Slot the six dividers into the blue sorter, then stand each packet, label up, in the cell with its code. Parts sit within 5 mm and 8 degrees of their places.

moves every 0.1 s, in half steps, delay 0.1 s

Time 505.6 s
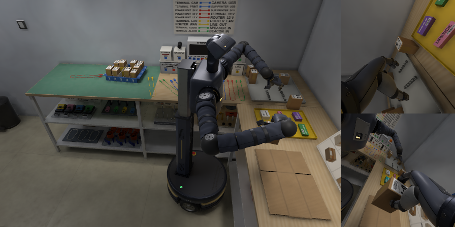C538 R625688455512594532532466588050t515513624i524579625m507579625r490543556l478541551e540672415 L690728610507586550401500514089t515505624i524401625m506401625r490460566l479460559e637668665

L538500552
L552500569
L559502581500502500500
L564502585
L566500586
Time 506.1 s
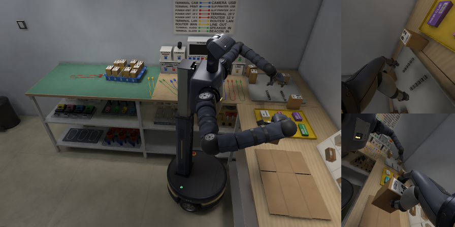C538 R625688455512594532532466588050t515513624i524579625m507579625r490543556l478541551e540672415 L702729627507586550401499514089t515505624i524401625m506401625r490460566l479460559e628673672

L566500586499502498500
L565502587
L566500586
L566500586e506494494
L568500585502502499500e514492492
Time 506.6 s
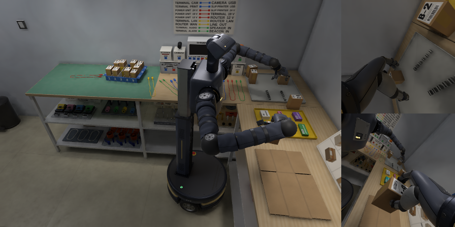C538 R625688455512594532532466588050t515513624i524579625m507579625r490543556l478541551e540672415 L720729650507587549401500515089t515505624i524401625m506401625r490460566l479460559e626674673

L568500585
L565502584499502498500
L565500584499502498500
L565500584
L565500580
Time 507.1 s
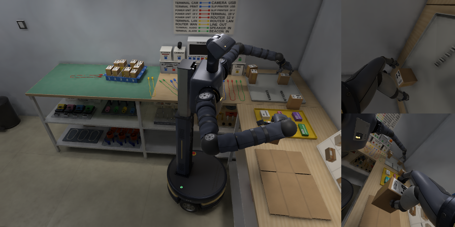C538 R625688455512594532532466588050t515513624i524579625m507579625r490543556l478541551e540672415 L737729673507587549401499516089t515505624i524401625m506401625r490460566l479460559e634673668

R499500498 L561500573501502497500
L548500555
L531500535
L515500517500502500500
hold
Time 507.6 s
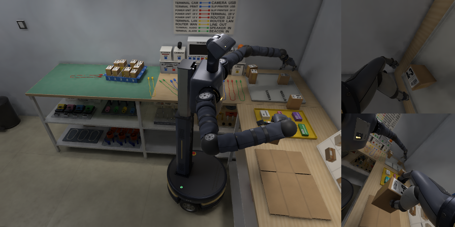C538 R625688455512594532532466588050t515513624i524579625m507579625r490543556l478541551e540672415 L749730688508587549401500517089t515505624i524401625m506401625r490460566l479460559e644675659

hold
hold
hold
L500514500
L500530500
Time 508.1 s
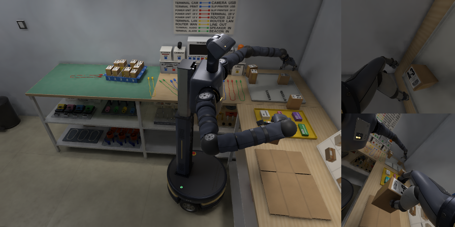C538 R625688455512594532532466588050t515513624i524579625m507579625r490543556l478541551e540672415 L749730688509587549402500518089t515505624i524401625m506401625r490460566l479460559e644675659

L502548499
L501558497500502500500
L499558498e508518490
L500546500
L500528500
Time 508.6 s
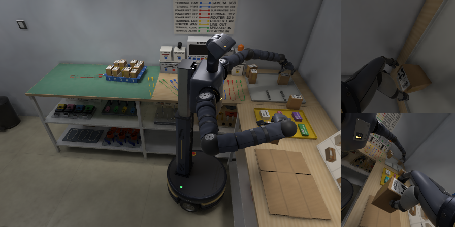C538 R625689455512594532532466588050t515513624i524579625m507579625r490543556l478541551e540672415 L749743688509587549402500518089t515505624i524401625m506401625r490460566l479460559e647680656

L500516500
L500508500
hold
hold
hold
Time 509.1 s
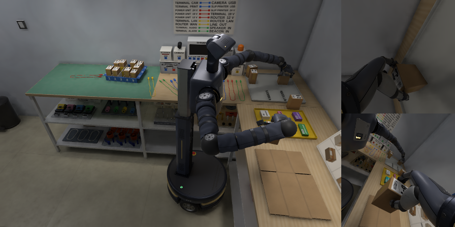C538 R625688455512594532532466588050t515513624i524579625m507579625r490543556l478541551e540672415 L750746688509587549402500518089t515505624i524401625m506401625r490460566l479460559e647682655

Lt500494500i500505500m500505500
hold
Lt500495500i500505500m500505500
Lt500501500i500505500m500505500
Lt500501500i500505500m500505500
Li500499500m500505500
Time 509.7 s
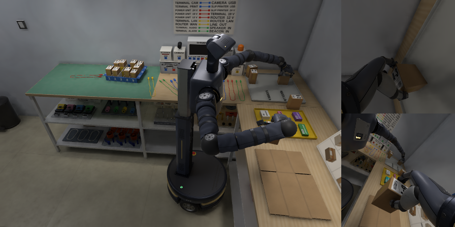C538 R625688455512594532532466588050t515513624i524579625m507579625r490543556l478541551e540672415 L750746688509587549402500518078t515502624i524409625m506409625r490460566l479460559e647682655

Lt500497500i500501500m500501500
Lt500487501i500505500m500504500r500500499l500500499
Lt501477500i499511500m500508499r500500497l500500497
L500498500t501472500i499513501m500512499
L500492500m500513499r500500497l501500497
L499484498t501473499i499515500m500514499r500500497l501499498
